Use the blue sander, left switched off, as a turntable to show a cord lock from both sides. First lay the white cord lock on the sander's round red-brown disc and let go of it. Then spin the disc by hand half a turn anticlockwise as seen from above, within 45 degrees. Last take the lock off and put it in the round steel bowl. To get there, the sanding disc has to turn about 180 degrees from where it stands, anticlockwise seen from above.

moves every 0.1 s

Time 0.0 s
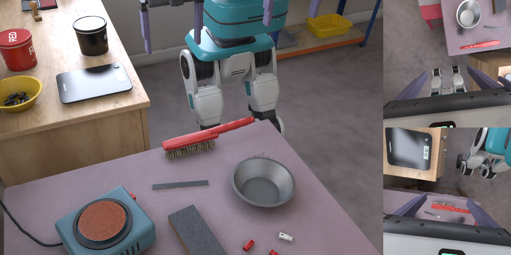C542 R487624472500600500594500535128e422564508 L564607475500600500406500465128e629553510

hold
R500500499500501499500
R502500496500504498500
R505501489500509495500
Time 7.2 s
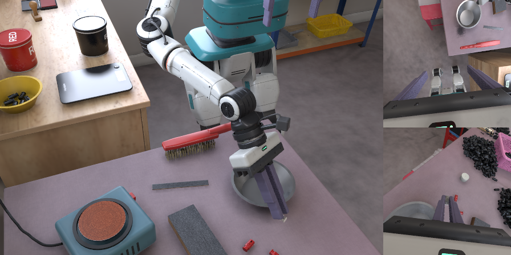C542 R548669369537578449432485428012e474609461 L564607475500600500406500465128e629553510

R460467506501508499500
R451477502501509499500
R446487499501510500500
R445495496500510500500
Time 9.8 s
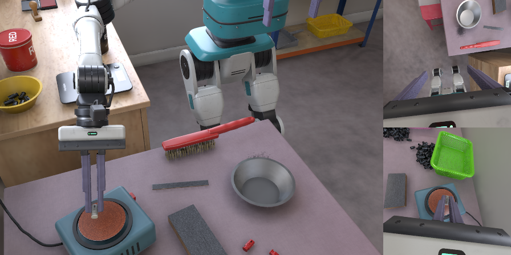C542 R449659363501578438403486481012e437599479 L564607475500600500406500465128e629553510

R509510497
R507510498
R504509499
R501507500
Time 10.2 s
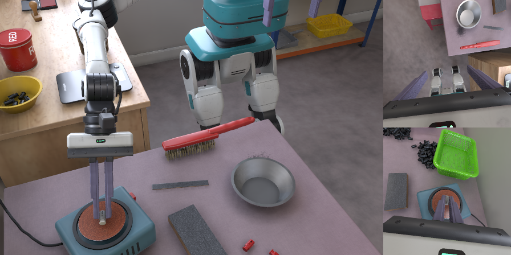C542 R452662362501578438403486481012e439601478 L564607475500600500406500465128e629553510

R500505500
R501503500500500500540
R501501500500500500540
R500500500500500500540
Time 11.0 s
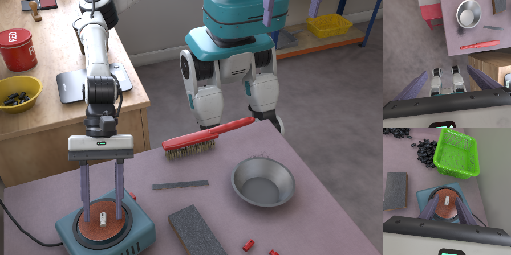C542 R452664362500578437403486482063e439601478 L564607475500600500406500465128e629553510

hold
hold
hold
R500501499500500498500
R499501499500500496500
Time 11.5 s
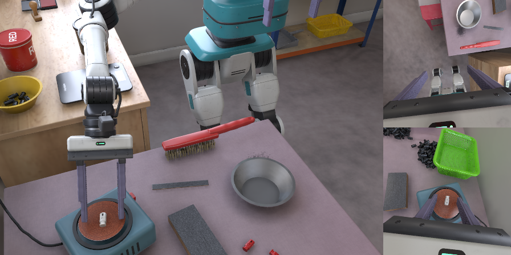C542 R452664362502578438402488482063e439601478 L564607475500600500406500465128e629553510

R499503499
R499504500
R498504503
R497504506
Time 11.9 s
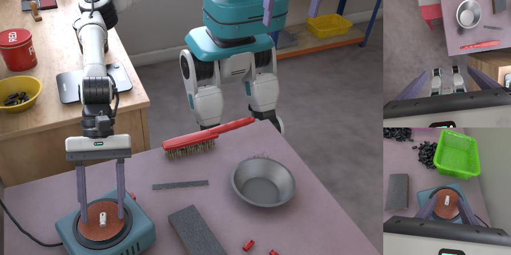C542 R452664362504578437402490482063e439602478 L564607475500600500406500465128e629553510

R495504509
R492504512
R488504514
R483504513
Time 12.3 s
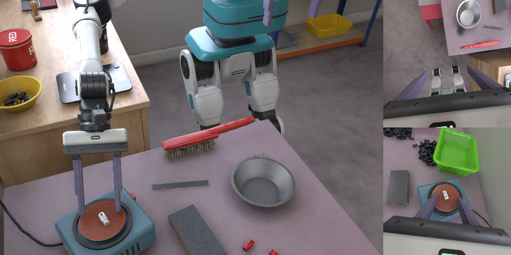C542 R449664367504578437402491481064e435600482 L564607475500600500406500465128e629553510

R479504510
R476503506
R475504500
R475503494
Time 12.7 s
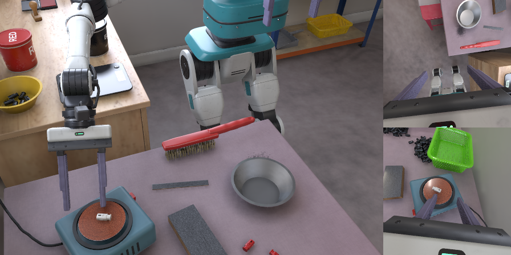C542 R440664369505578438402491481063e432599485 L564607476500600500406500465128e629553510

R478503489
R482503484
R488504482
R493503481
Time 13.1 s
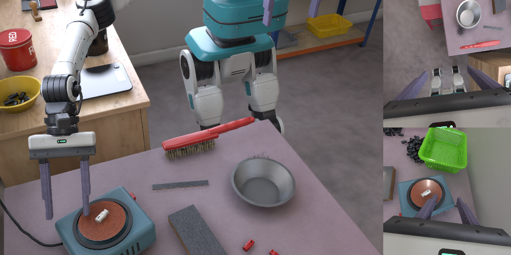C542 R433664363504578438402490481063e437601480 L564607476500600500406500465128e629553510

R497503483
R500504487
R501504491
R501503494
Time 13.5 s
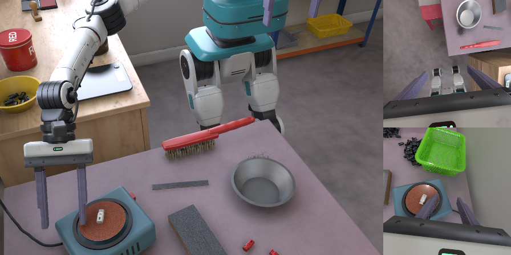C542 R433664358504578437402490482063e444602474 L564607476500600500406500465128e629553510

R501498497501500501500
R502492499501500501477
R509487502502500499500
R516487506504501498500
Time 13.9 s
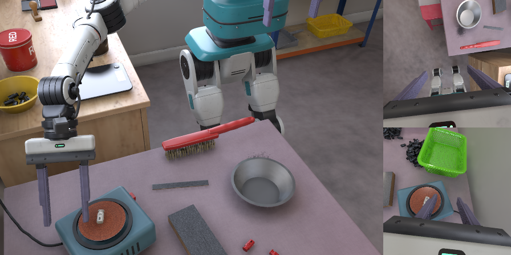C542 R436661358505580440402491481063e445601473 L564607475500600500406500465128e629553510

R523493509506501497500
R527500510507500496500
R525502509507500497500
R521502507506500497500
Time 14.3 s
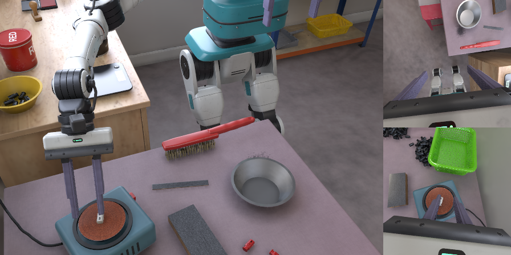C542 R445660362507584447402497482040e444599473 L564607475500600500406500465128e629553510

R515501505504500498500
R510501504503500499500
R506501502
R503500501
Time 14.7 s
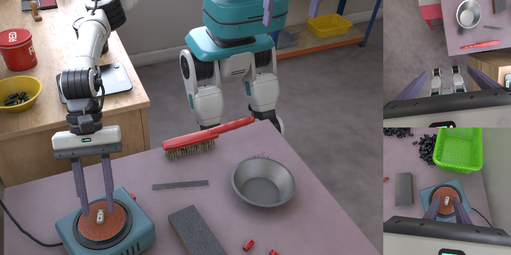C542 R451661364509587451402499482040e445599472 L564607475500600500406500465128e629553510

hold
hold
R500500500500500499500
hold
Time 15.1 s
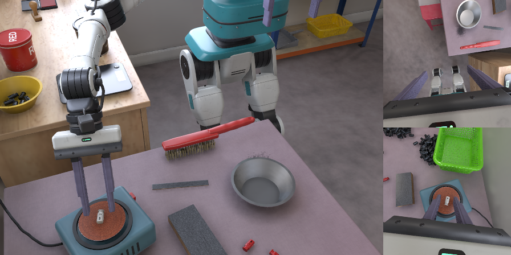C542 R451660364509587451402500482040e445599472 L564607475500600500406500465128e629553510

hold
R500506498500503500486
R499512496500507500500
R500513496500507500500
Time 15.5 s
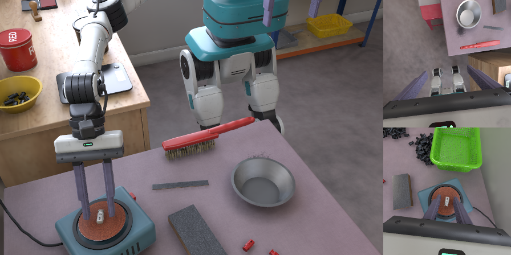C542 R451664363506587450401500488040e446600472 L564607475500600500406500465128e629553510

R500509497500505500500
R499504498500503501500
hold
R501500500
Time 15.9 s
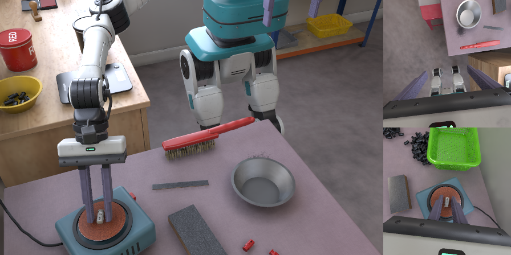C542 R451665362504587450400500492026e448601471 L564607475500600500406500465128e629553510

R501500500500500500474
hold
hold
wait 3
R501491501
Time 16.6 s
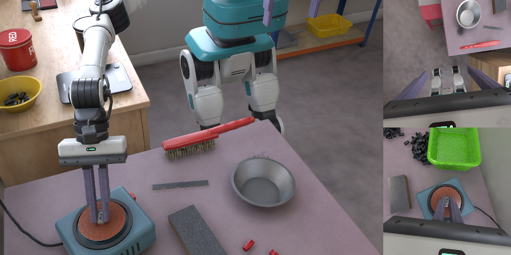C542 R451665362504587450400500492012e448601471 L564607475500600500406500465128e629553510

R504482502
R516478507
R529480512
R540486516
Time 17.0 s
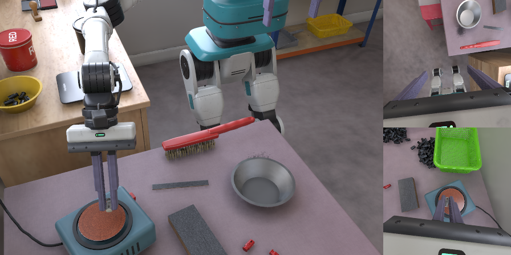C542 R458657365503586450400499492012e444598473 L564607475500600500406500465128e629553510

R546493518
R548498519
R548500519
R548501519
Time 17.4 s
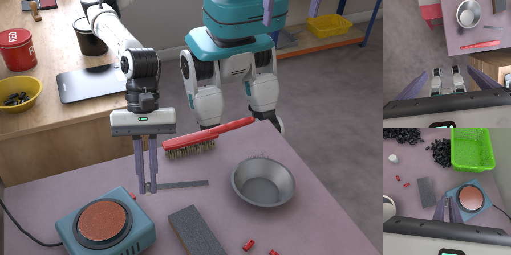C542 R476655372503586450400499492012e442598474 L564607475500600500406500465128e629553510

R549501519e507498494
R549500519e510499492
R548499519
R549501519
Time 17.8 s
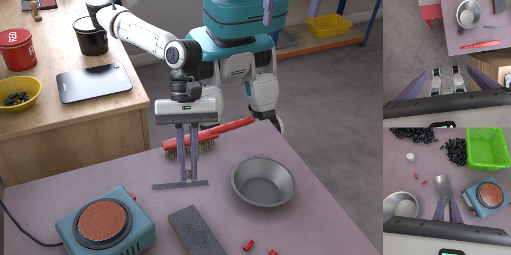C542 R500655382504586450400500492012e446598471 L564607475500600500406500465128e629553510

R548501519
R548501519
R548502519
R547507519
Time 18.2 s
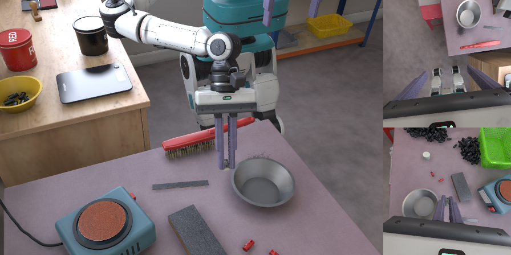C542 R522655391504587450400500492012e456600466 L564607475500600500406500465128e629553510

R545513518
R538520515
R530525511e521508494
R521526508e515509497
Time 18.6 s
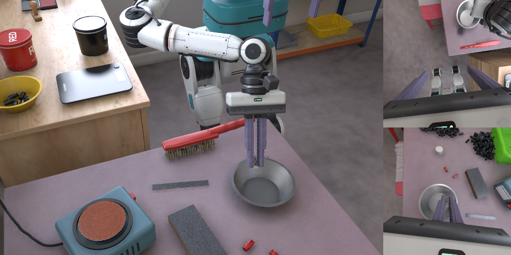C542 R537662397504587450400499492012e468605462 L564607475500600500406500465128e629553510

R514522505
R508518504
R505512502
R503507501
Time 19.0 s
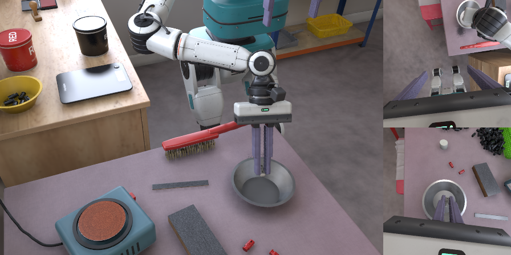C542 R543672400504587450400500492012e471608462 L564607475500600500406500465128e629553510

R502503500
hold
hold
hold
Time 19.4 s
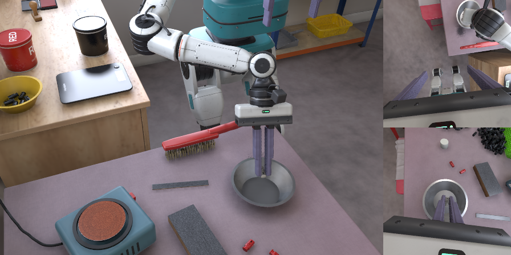C542 R544673400504587450400500492012e472609462 L564607475500600500406500465128e629553510

R500507501
R501514501
R502520500
R502522500
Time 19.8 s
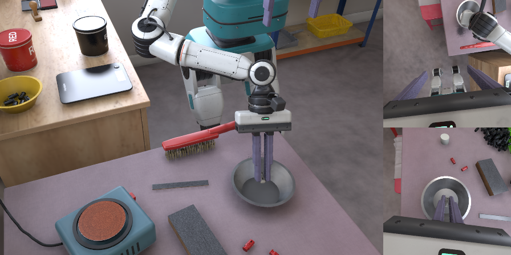C542 R544679400504587450400500492012e473611462 L564607475500600500406500465128e629553510

R502521500
R501518500
R501513500
R500509501
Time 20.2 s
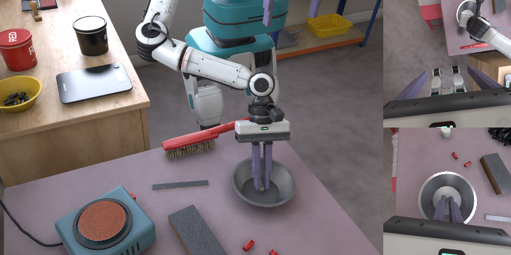C542 R545686400504587450400500492012e474615463 L564607475500600500406500465128e629553510

R501505500
R501503500500500500519
R500501500
hold
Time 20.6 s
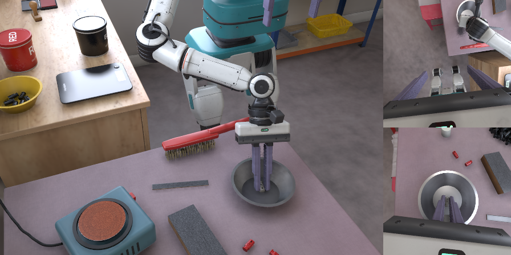C542 R545687400504587450400500492024e475615463 L564607475500600500406500465128e629553510

hold
hold
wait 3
R500492500500500500518
R500483500
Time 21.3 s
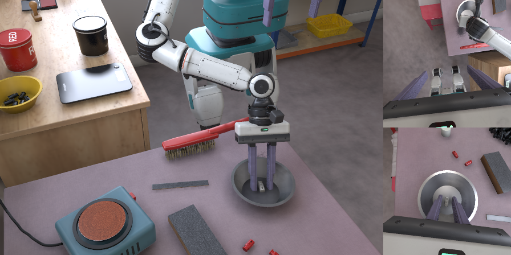C542 R545687400504587450400500492031e474615463 L564607475500600500406500465128e629553510

R500473500
R500467500
R501463500
R500462500
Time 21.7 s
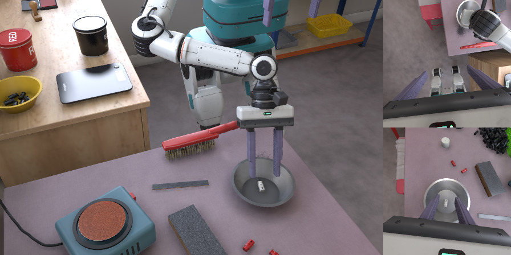C542 R545672400504587450400500492049e473610462 L564607475500600500406500465128e629553510

R500465500e498483496
R500470500e500484496
R500477500
R500483500
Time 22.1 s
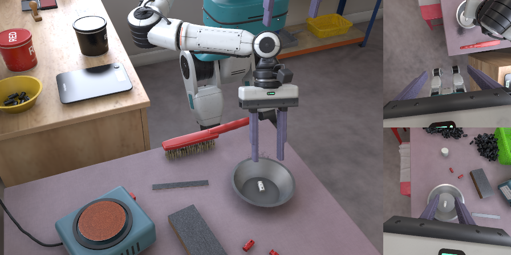C542 R545659400504587450400500492049e472603460 L564607475500600500406500465128e629553510

R500491500
R500497500
hold
hold
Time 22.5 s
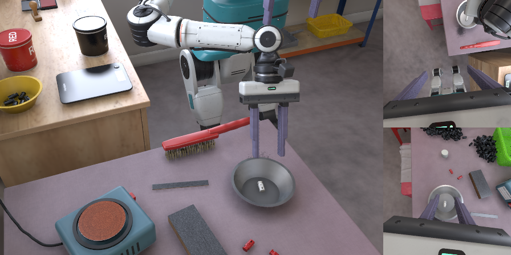C542 R545656400504587450400500492049e472602460 L564607475500600500406500465128e629553510

hold
hold
hold
hold
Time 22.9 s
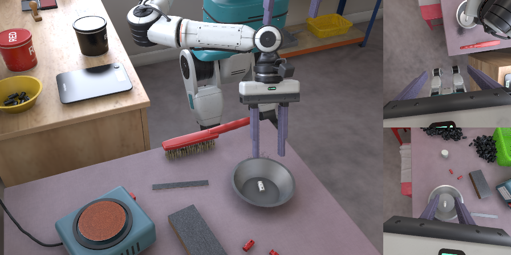C542 R545656400504587450400500492049e472602460 L564607475500600500406500465128e629553510

hold
hold
hold
hold
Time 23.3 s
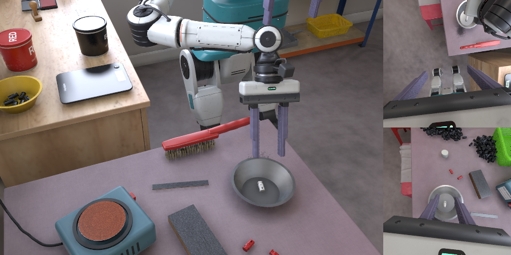C542 R545656400504587450400500492049e472602460 L564607475500600500406500465128e629553510

done
